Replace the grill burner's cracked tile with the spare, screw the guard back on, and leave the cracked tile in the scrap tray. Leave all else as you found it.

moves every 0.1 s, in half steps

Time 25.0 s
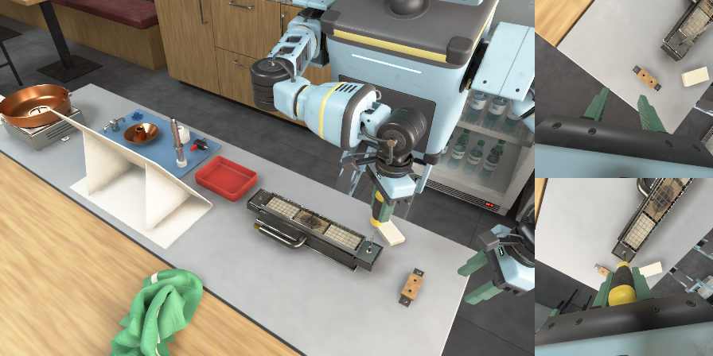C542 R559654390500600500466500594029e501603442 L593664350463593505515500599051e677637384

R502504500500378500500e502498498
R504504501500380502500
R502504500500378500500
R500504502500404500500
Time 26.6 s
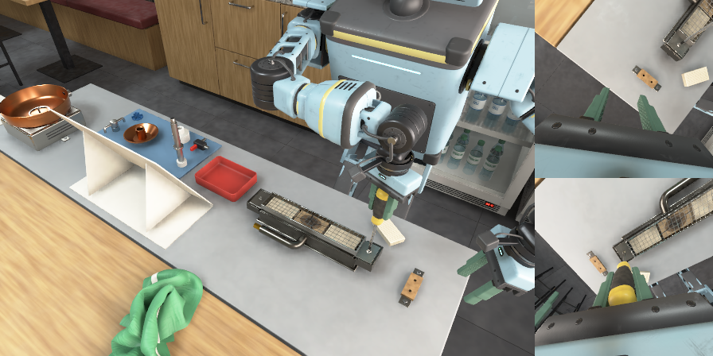C542 R559653390500600500448500585029e501602442 L593664350463593505515500599051e677637384

R502500502500620502500
R500500500500620502500
R500502500502620500500e498502502
R500500502500622500500
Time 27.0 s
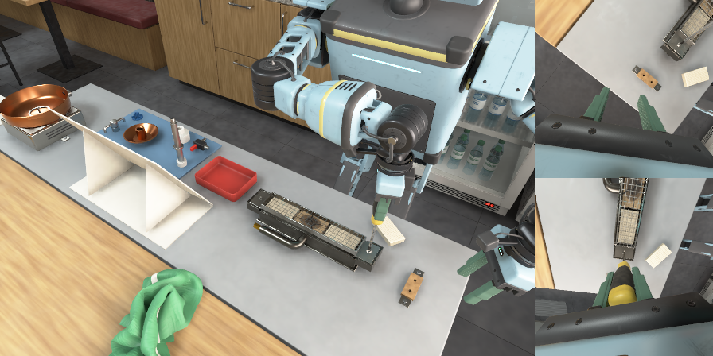C542 R559653390500600500534500594029e501602442 L593664350463593505515500599051e677637384

R498500502500618500500
R498498502500618500500e498500500
R500500500502618500500
R500500502500616500500
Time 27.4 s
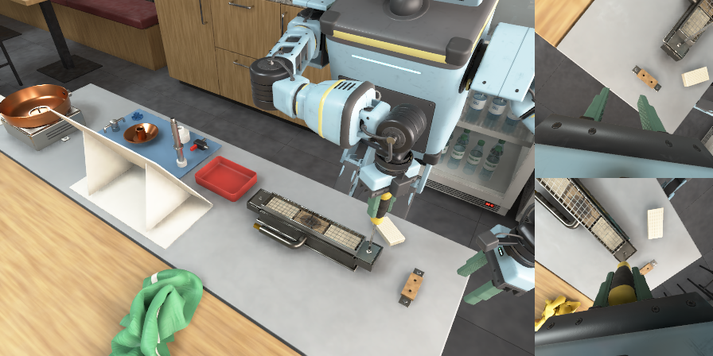C542 R559653391500600500594500534029e500603442 L593664350463593505515500599051e677637384

R500500500500616500500e500500500
R500500502500616500500
R502498502500616500500
R502500500502616500500e502500498
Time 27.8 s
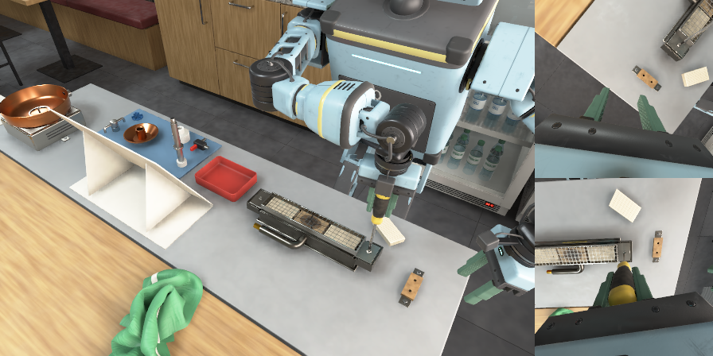C542 R559653391500600500587500450029e500603442 L593664350463593505515500599051e677637384

R500500498502616500500
R502500500500618502500
R504500501500618502500
R502500500500620500500e500500500
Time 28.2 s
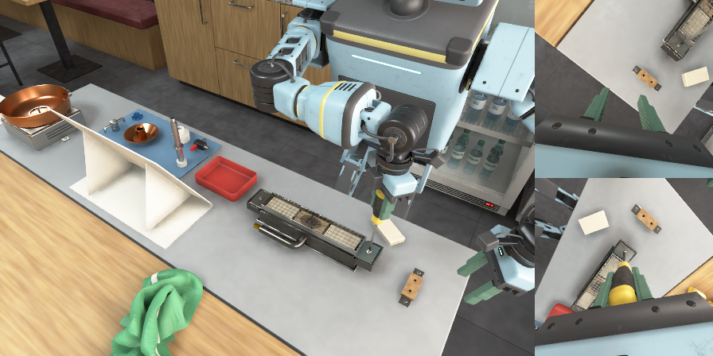C542 R559653391500600500518500402029e501604442 L593664350463593505515500599051e677637384

R500502500500602500500
R498508500500556500500
R500514500500498500500
R498510500500438500500
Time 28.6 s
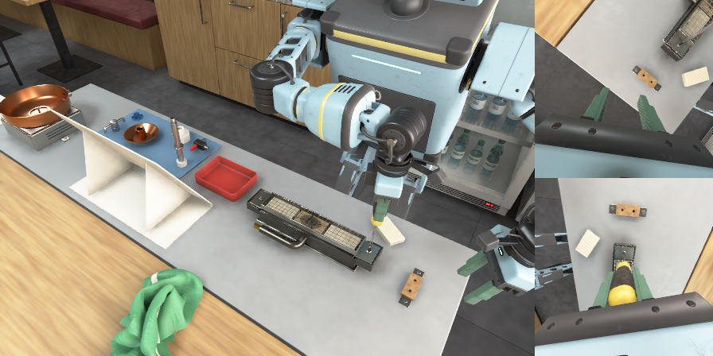C542 R559654391500600500476500403029e501605442 L593664350463593505515500599051e677637384

R500508500500398500500e500498500
R500508500500380500500e498496502
R500508500500380500500e498500502
R498508500500382498500e498502502
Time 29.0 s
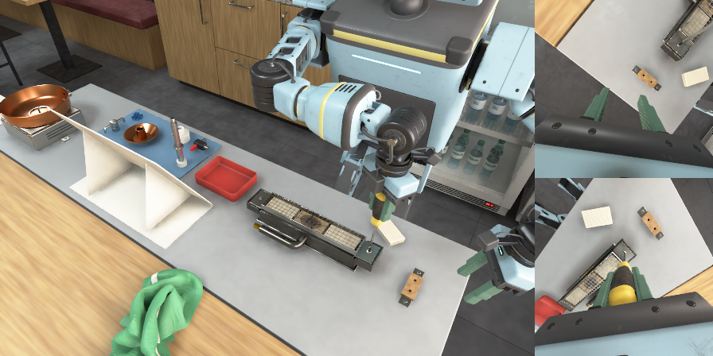C542 R559654391499600500553500415029e501604442 L593664350463593505515500599051e677637384

R498508500500382498500e498502502
R500508500500380500500
R500508500500380500500
R500508500500382500500e500500498
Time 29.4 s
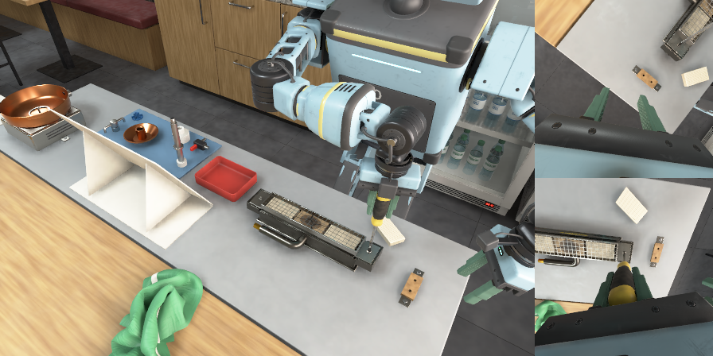C542 R559654391499600499599501485029e500603442 L593664350463593505515500599051e677637384

R498508498502382498500e500498500
R498508498502382498500
R500508500500380500500
R502508500500378500500e500500500
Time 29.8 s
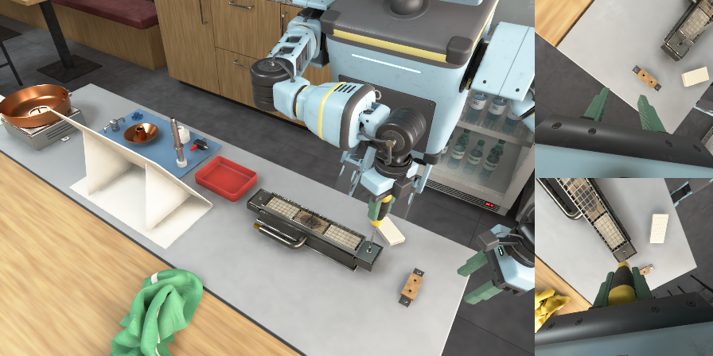C542 R559654390500600500575500566029e501603442 L593664350463593505515500599051e677637384

R502508500500376500500e500496500
R502508500500376500500
R502508500500378500500
R500508502500378500500e500502500
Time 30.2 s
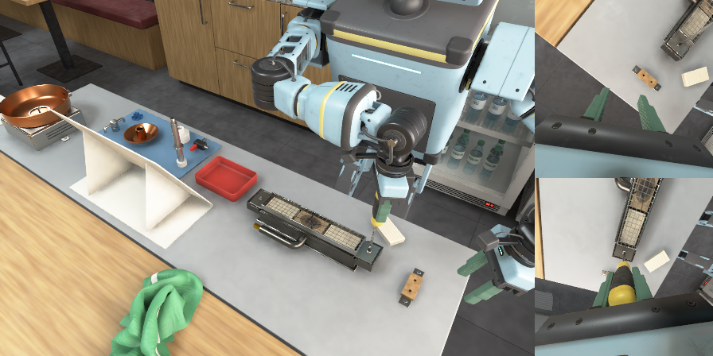C542 R559654390500600500496500600029e501603442 L593664350463593505515500599051e677637384

R500508502500378500500e500498500
R500508502500378500500
R500508498502380500500
R500508498502378500500e502502498
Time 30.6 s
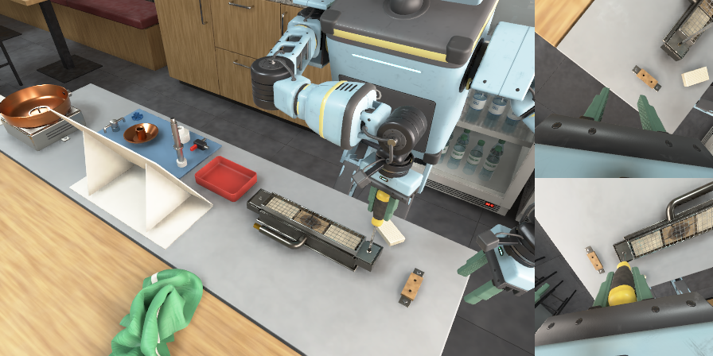C542 R560654391500600500420500560029e501602442 L593664350463593505515500599051e677637384

R500506502500388500500e500498498
R500500500500430500500
R500494500500486500500
R500492500500550500500
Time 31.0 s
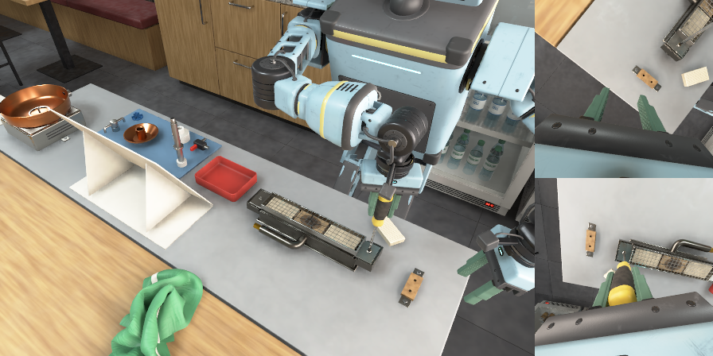C542 R560654391500600500401500515029e501602441 L593664350463593505515500599051e677637384

R498494500500596500500
R498498500500616500500e500496500
R498500502500620500500
R498500498502620500500
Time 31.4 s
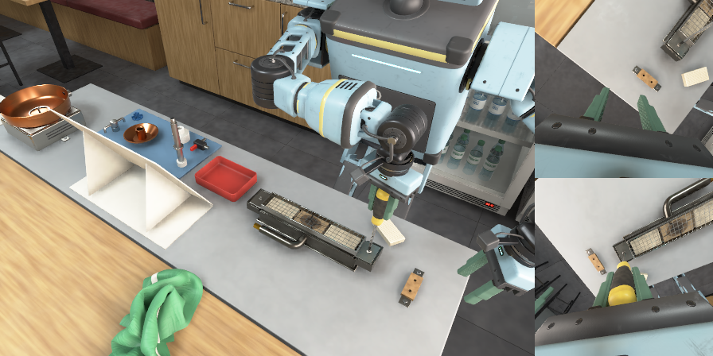C542 R559653391500600500441500581029e501601442 L593664350463593505515500599051e677637384

R500500498502620500500e502498498
R502500502500618502500
R500500502500618502500
R500498502500620500500
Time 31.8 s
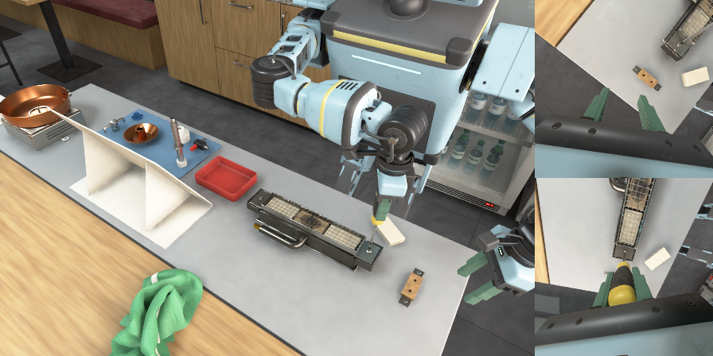C542 R559653391499600500525500597029e501602442 L593664350463593505515500599051e677637384

R498500498502620500500e500498502
R498500500502620500500
R500500502500620500500
R500500502500618500500e495500503
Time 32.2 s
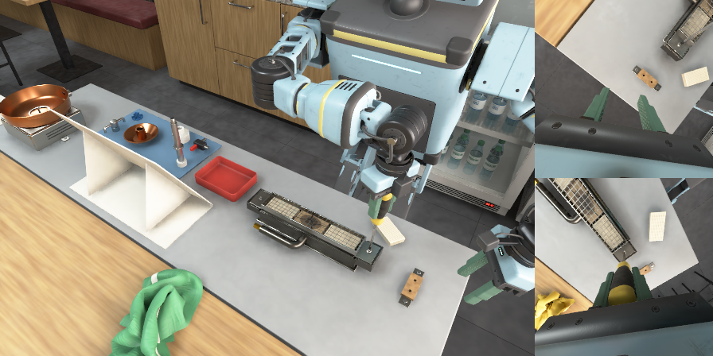C542 R559653391500600500591500542029e501602442 L593664350463593505515500599051e677637384

R500500502500616500500
R500500502500614500500
R500500500502618500500e500500500
R498500500502618500500
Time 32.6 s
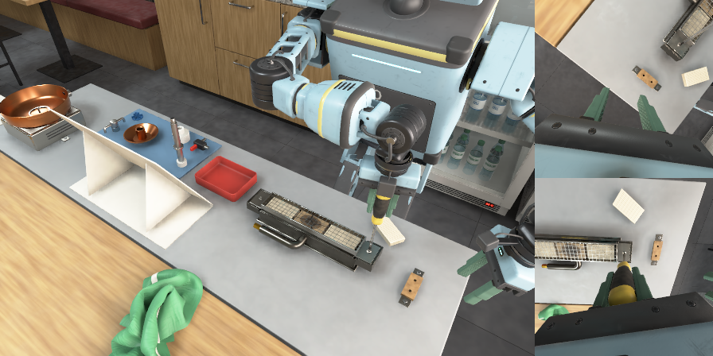C542 R559653391500600500591500458029e500602442 L593664350463593505515500599051e677637384

R504500503500616502500
R504500503500616502500e500500500
R500500500500618500500
R500500498500618500500
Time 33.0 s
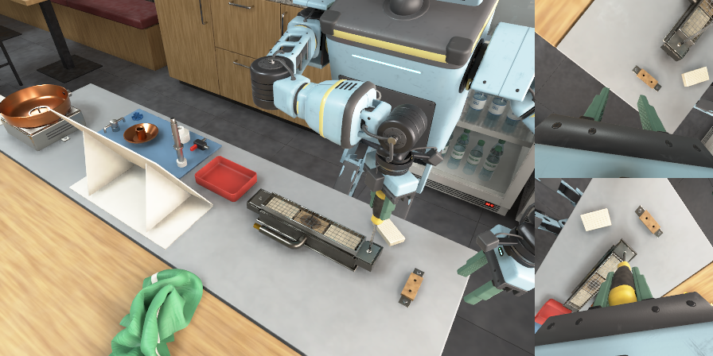C542 R559653391500600500527500404029e500602442 L593664350463593505515500599051e677637384

R500498500500616500500e500498500
R500500500500574500500
R500500500500530500500
hold
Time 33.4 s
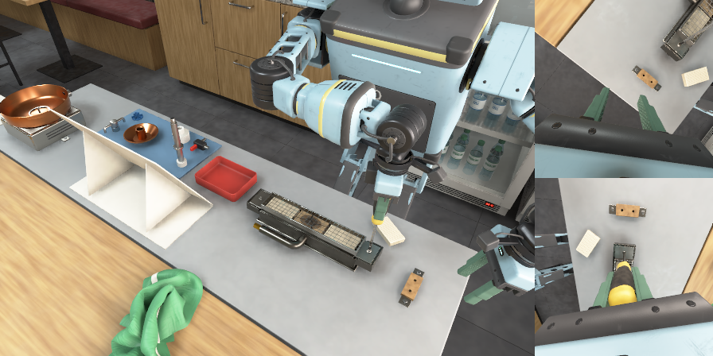C542 R559653391500600500471500404029e500602442 L593664350463593505515500599051e677637384

hold
R500506500
R500514500500492500500
R500512500500450500500
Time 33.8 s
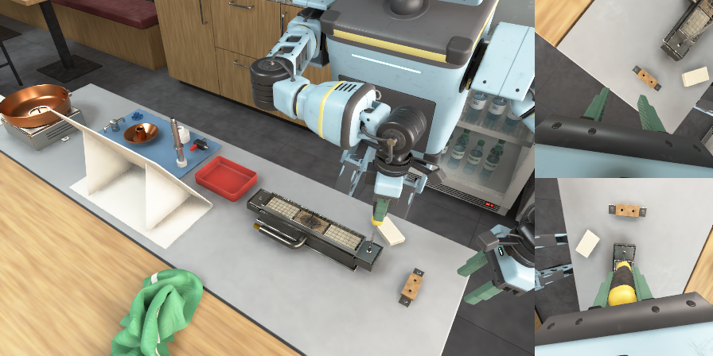C542 R559654391500600500473500404029e500603442 L593664350463593505515500599051e677637384

R500508500500406500500
R500508500500384500500e500498500
R500508500500380500500e498496502
R496508499500382498500e498500500
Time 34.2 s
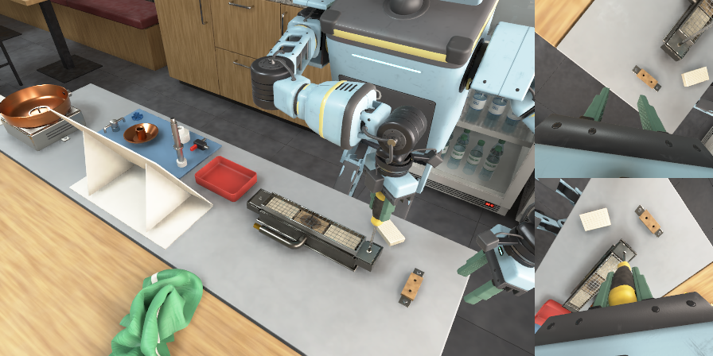C542 R559654391499600500547500412029e501602442 L593664350463593505515500599051e677637384

R496508499500382498500e498504500
R500508500500382500500e500504500
R500508498500380500500e502502498
R500508500500380500500e502502498
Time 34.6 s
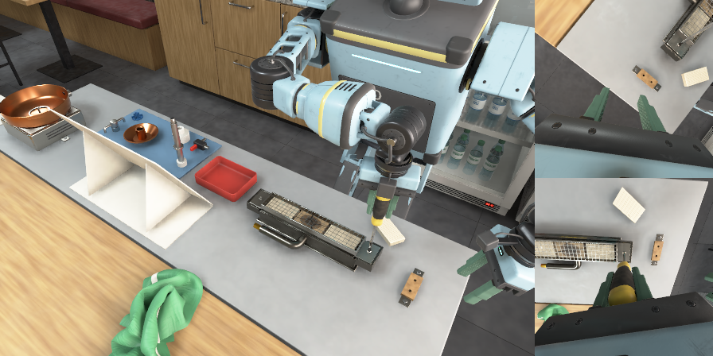C542 R559654391500600500598500480029e500602442 L593664350463593505515500599051e677637384

R500508500500384500500e500502500
R500508500500382500500e500502500
R500508500500382500500e502504498
R500508500500380500500e500502500
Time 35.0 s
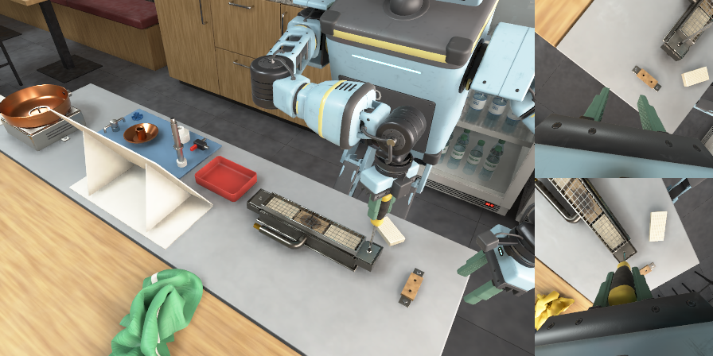C542 R559654391500600499579501561029e500602442 L593664350463593505515500599051e677637384

R502508498502378500500e504502499
R502508498502378500500e502504500
R502508500500378500500e500502500
R498508500500380498500e498502500
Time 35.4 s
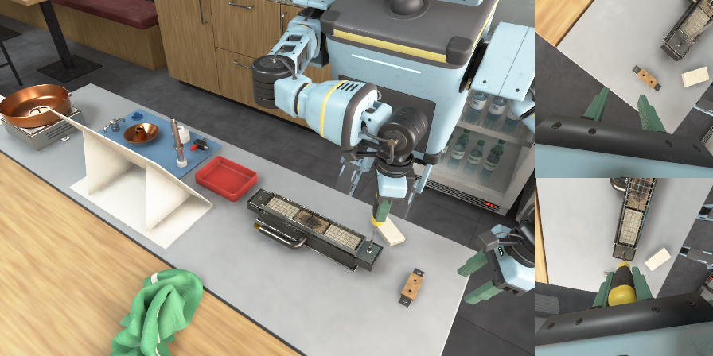C542 R559654390499600500502500600029e501601442 L593664350463593505515500599051e677637384

R498508500500380498500e500504498
R502508500500380500500e500504502
R502508500500378500500e502502500
R502508500500378500500e500502500
